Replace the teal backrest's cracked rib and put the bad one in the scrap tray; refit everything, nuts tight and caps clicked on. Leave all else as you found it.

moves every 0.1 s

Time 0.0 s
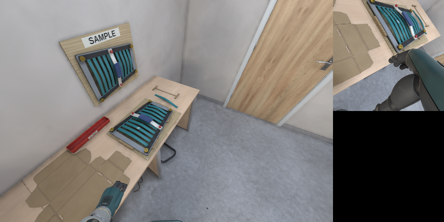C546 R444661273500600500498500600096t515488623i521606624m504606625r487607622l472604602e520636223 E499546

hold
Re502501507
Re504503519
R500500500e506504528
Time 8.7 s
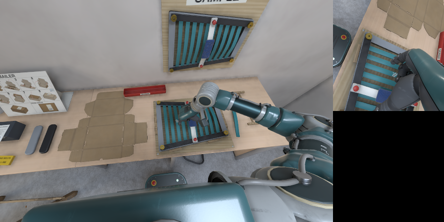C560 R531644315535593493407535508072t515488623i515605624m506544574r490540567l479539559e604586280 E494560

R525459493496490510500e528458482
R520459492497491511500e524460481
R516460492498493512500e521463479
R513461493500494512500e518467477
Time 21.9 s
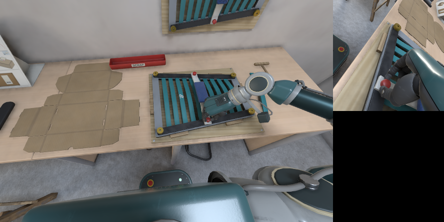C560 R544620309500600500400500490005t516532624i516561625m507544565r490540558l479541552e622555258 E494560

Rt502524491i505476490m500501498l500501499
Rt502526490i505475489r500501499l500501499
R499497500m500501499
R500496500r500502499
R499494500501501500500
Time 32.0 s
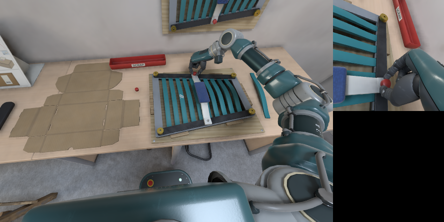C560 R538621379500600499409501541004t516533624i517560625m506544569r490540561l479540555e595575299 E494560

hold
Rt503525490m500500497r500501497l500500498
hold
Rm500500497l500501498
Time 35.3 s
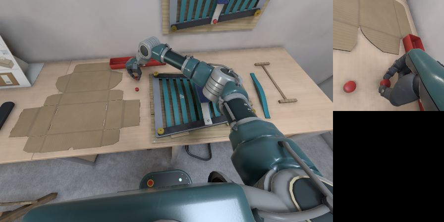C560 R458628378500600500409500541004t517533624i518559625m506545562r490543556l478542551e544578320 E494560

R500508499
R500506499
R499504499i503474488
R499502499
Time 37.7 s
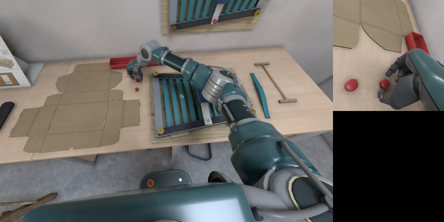C560 R458631378500600500409500541019t515524624i515571626m506544574r490540566l479539560e544580319 E494560

R500487499
R500481499
R501479498t500498500i500502500
R508476499500502500500t500493500i500507500
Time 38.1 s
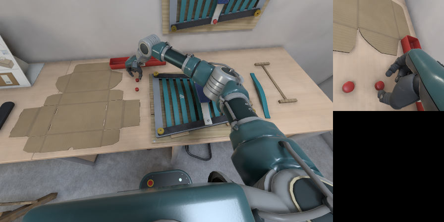C560 R458624378500600500409500541019t515523624i515571626m506544574r490540566l479539560e545577320 E494560

R518474500500505500500
R529474502500508500500
R537475502500511500500
R542478503500512500500e536489496
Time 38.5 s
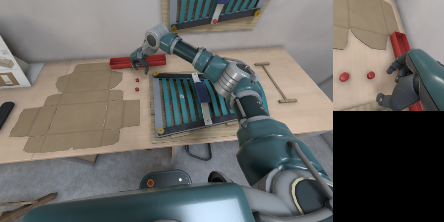C560 R467615379500600500413500548029t515517624i515577626m506544574r490540566l479539560e555574320 E494560

R543484503500512499500
R535497502500510499500
R525509501500507500500
R513517500500504500500
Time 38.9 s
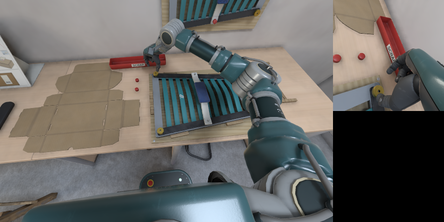C560 R483612380500600501422499562029t515517624i515578626m506544574r490540566l479539560e567572317 E494560

R504518500
R499516499
R499514499
R499511499
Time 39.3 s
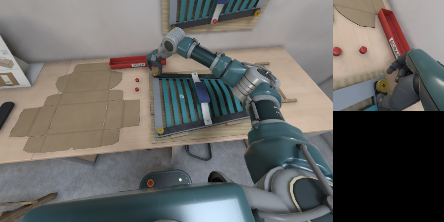C560 R485619380500600501423500563029t515517624i515578626m506544574r490540566l479539560e568575316 E494560

R499508499
R499505499
R500503499
hold
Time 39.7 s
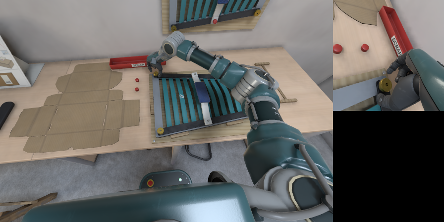C560 R485621380500600501422500563029t515517624i515578626m506544574r490540566l479539560e568577315 E494560

hold
hold
R500502501t500502500i500498500
R504504503t500509499i500491499m500500499r500500499l500500499
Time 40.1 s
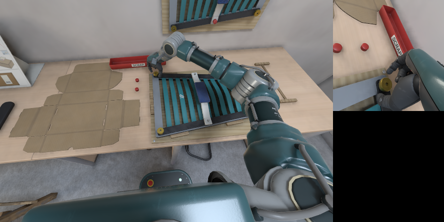C560 R485622381500600501422500563027t515518624i515576626m506544574r490540566l479539560e568577315 E494560

R518503505t500503500i500497500m499500500r499500500l500501500
R528500502t500507499i500492499m500500499r500500499
R509499483t500498500i500501500m500500501r500500501e515499494
R478500467l501500500e501501499
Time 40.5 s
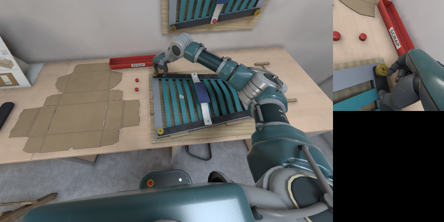C560 R491622379500600502423499564023t515523624i513577626m506544574r490540566l478540560e572577313 E494560

R456500481
R450500503i503489499
R485498534
R520499542
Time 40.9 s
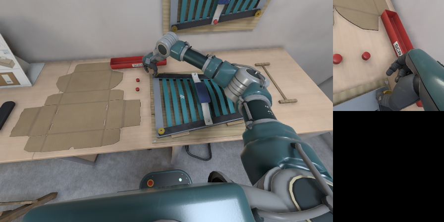C560 R480623384500600500422500563025t522519624i515573625m506544575r490540567l479540560e563577318 E494560

R544500519t497501500i499500500
R546500491t485503500
R516501466t486509500
R478500456t497502500e509503495
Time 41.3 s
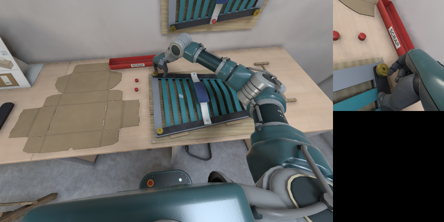C560 R491623379500600502423499564025t514521624i513577625m506544575r490540567l479540560e571578313 E494560

R456499479t500501500i501499500
R450499503t501499500i503489500
R486498534i502492500
R521499541i500498500
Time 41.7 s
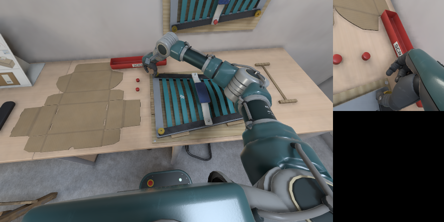C560 R479623382500600500422500563024t517520625i515573625m506544575r490540567l479540560e563577318 E494560

R544500518
R547500491t487503500i500501500
R517501467t486508499i500501500
R479500457
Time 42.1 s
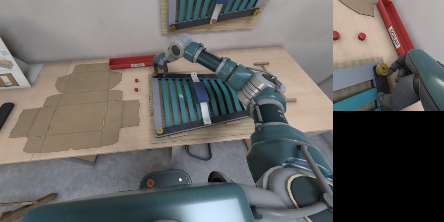C560 R491623379500600502423499564025t515521624i513577625m506544575r490540567l479540560e571578313 E494560

R455499478t499501500i500499500e479501509
R450499502i503490500
R486497534i501492500
R521500542i500498500
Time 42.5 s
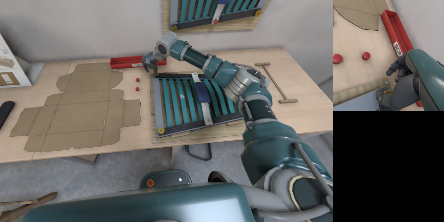C560 R480622384500600500422500563024t522519625i515573626m506544575r490540567l479540560e563577318 E494560

R544500519
R546500491t489502500
R518501467t489506500
R479500456t496502500
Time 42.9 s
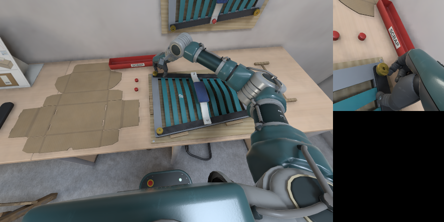C560 R491622379500600502423499564025t518520625i513577626m506544575r490540567l479540560e571577313 E494560

R456499479t497501500e480500508
R449499502i503490499
R485498534i502491499
R521500541i500498500
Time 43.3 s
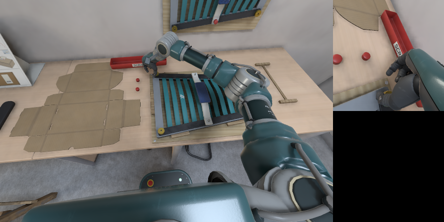C560 R480622384500600500422500563024t522519625i516572625m506544575r490540567l479540560e563577318 E494560

R544500519
R547500491t490502500i499501500
R517501467t488508499
R479500456t496502499
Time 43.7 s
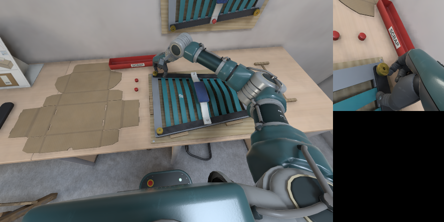C560 R492623381500600501423499564024t518520625i514574625m506544575r490540567l479540560e572577313 E494560

R456498479t497501500i501499500
R449499502i503490500
R485498534i502491499e469492514
R521500541i500498500
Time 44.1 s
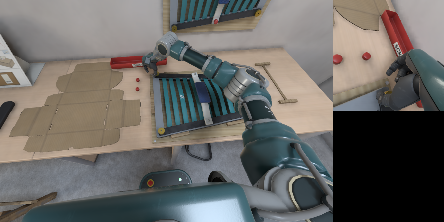C560 R480622384500600500422500563024t522519625i516572625m506544575r490540567l479540560e563577318 E494560

R544499519
R547500491t490502500
R517500467t488507499
R479500457t496502500
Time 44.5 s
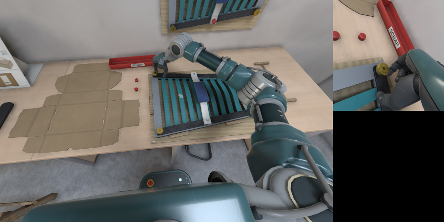C560 R491622379500600502423499564025t517520624i513577626m506544575r490540567l479540560e572577313 E494560

R456499479t497501500
R450500502t499500500
R485498534i501492499
R518499541i500498500
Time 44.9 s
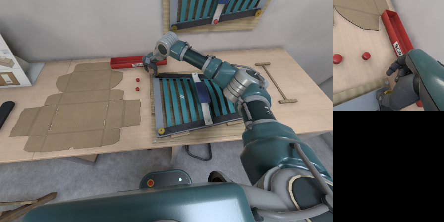C560 R479622382500600500422500563024t517520625i515573625m506544575r490540567l479540560e562578317 E494560

R527499516e511495498
R519499488t491503500i500501500
R508500483t487507500
R500501488t492504499
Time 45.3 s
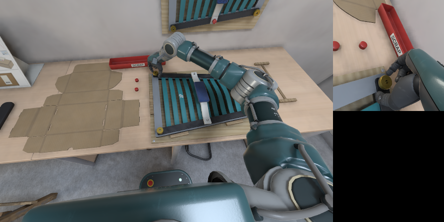C560 R485622382500600501423499563024t519520625i515573625m506544575r490540567l479540560e567577315 E494560

Rt496501500
hold
hold
hold
R517499504
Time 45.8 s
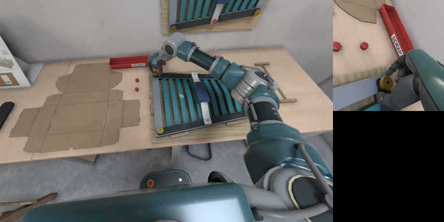C560 R485622381500600501422500563023t514521625i515573625m506544575r490540567l479540560e568577315 E494560

R528499504
R511499486
R478499467i500499500
R456500480
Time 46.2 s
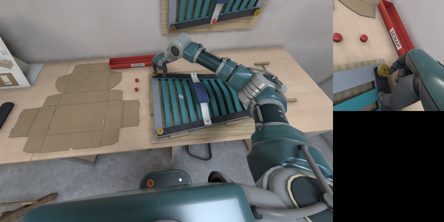C560 R491622379500600501423499564025t514521625i513578625m506544575r490540567l479540560e572578313 E494560

R452500505i503488500
R486499535r500500499
R521500542i500498500e489491507
R544500519i499500500
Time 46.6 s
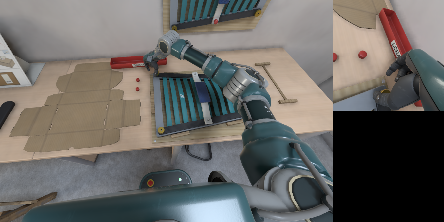C560 R482622386500600499422500563027t529516625i515572626m506544575r490540566l479539559e562577318 E494560

R546500492i500501500
R515500465t488509499
R478499456t498502499
R455498479
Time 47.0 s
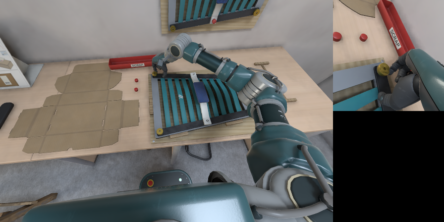C560 R490622378500600502424499565027t514521624i513582626m506544575r490540566l479539559e572578312 E494560

R449500503i502490499
R485498534i501492499
R522500542i500498500
R544499520e520496495
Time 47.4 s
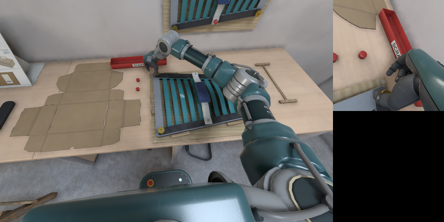C560 R482622386500600499422500563026t529518624i515573625m506544575r490540566l479539559e562577318 E494560

R547500492e541498486
R518500467t484508500
R479500456t497502500
R455498479
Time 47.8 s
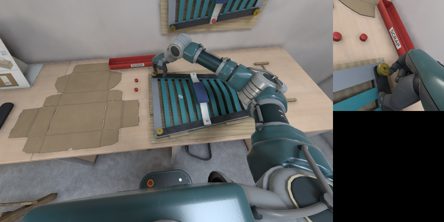C560 R491622379500600501423499564024t514521624i513576626m506544575r490540566l479539559e572577313 E494560

R449499503t501500500
R485498533i502492499
R521499542i500498500
R544500520
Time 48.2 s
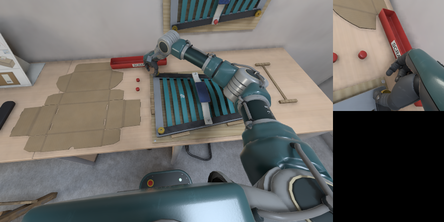C560 R482622386500600499422500563026t530518624i515572625m506544575r490540566l479539559e562577318 E494560

R546500492i500501500
R518500468t483509500e534502486
R479499456t497502500
R456499479
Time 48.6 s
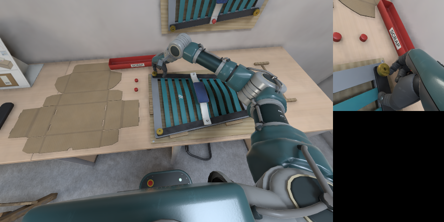C560 R489622378500600502424499565027t514521625i513582626m506544575r490540566l479539559e572578312 E494560

R451500504i502490500
R486499534i501492500
R521499541i500498500
R544499519
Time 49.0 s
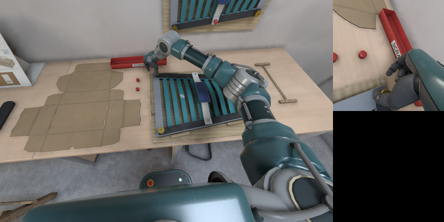C560 R480622384500600500422500563025t523518625i515573626m506544575r490540566l479539559e562577318 E494560

R546500492
R517500467t486508499
R479499457500499500500t497502499e510503495
R456498479t500501500e479500509
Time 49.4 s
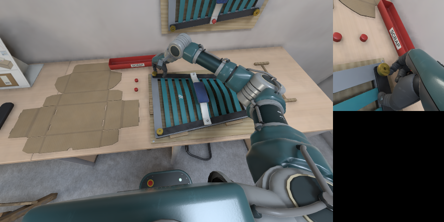C560 R489622378500600502424499565028t514521624i513583626m506544575r490540566l479539559e572578312 E494560

R451500504t501500500e459498516
R486499535i501493499
R521500542i500499500
R544499519
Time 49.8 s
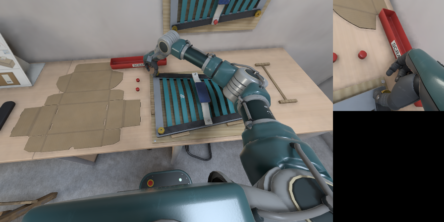C560 R482622386500600499422500563025t530518624i515573625m506544575r490540566l479539559e562577318 E494560

R547500491t486502500
R516501466t488508500
R478500456t497502500
R455499479
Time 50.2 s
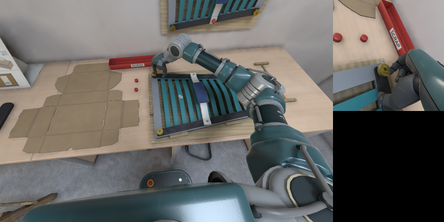C560 R490622379500600501423499564025t515521625i513577626m506544575r490540566l479539559e571579313 E494560

R454500506i503487500
R488498537e469491514
R518499541i500499500
R527499515t497501500
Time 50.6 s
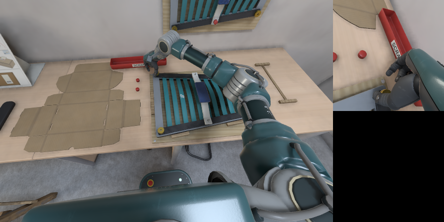C560 R482622386500600499422500563028t529515625i515572626m506544575r490540566l479539559e562577318 E494560

R518500488
R503501479t491511499
Rt498503499
Rt500501500
